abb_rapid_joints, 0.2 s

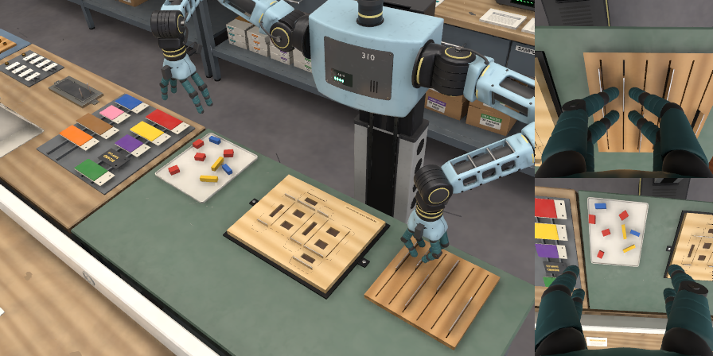R joints 3 114 10 114 -63 91 115, 379 -377 295, 0 0 -100, 0 100 0, 112, tips 19 -66 131, 19 66 131, -19 66 131, -19 -66 131. L joints 97 83 -117 127 -102 73 131, 355 316 59, 0 0 -100, 8 100 0, 12, tips 18 14 131, 19 -14 131, -19 -14 131, -19 14 131. Torso joints 770. Base. Camera 1202 594 1124, -55 -48 -68, -58 81 -10
T_ROB_R: MoveAbsJ [2.9,114.1,9.7,113.5,-62.8,91.3,115.3], vmax, fine, tool0;
T_ROB_R: g_MoveTo 111.7;
T_ROB_R: Set_thumb [18.6,-65.8,131.2];
T_ROB_R: Set_index [18.6,65.7,131.2];
T_ROB_R: Set_middle [-18.6,65.7,131.2];
T_ROB_R: Set_ring [-18.6,-65.7,131.2];
T_ROB_L: MoveAbsJ [96.6,82.6,-116.8,126.8,-101.7,73.4,130.9], vmax, fine, tool0;
T_ROB_L: g_MoveTo 11.6;
T_ROB_L: Set_thumb [18.2,13.8,130.9];
T_ROB_L: Set_index [18.6,-14.0,130.7];
T_ROB_L: Set_middle [-18.6,-14.0,130.7];
T_ROB_L: Set_ring [-18.6,13.9,130.7];
Set_torso [770.4];
Set_base [0.0,0.0,0.0];

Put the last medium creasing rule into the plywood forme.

T_ROB_L: MoveAbsJ [95.7,82.1,-117.3,126.3,-102.5,72.2,131.1], vmax, fine, tool0;
T_ROB_L: g_MoveTo 12.0;
T_ROB_L: Set_thumb [18.2,14.3,130.7];
T_ROB_L: Set_index [18.6,-14.3,130.8];
T_ROB_L: Set_middle [-18.6,-14.3,130.9];
T_ROB_L: Set_ring [-18.6,14.3,130.8];
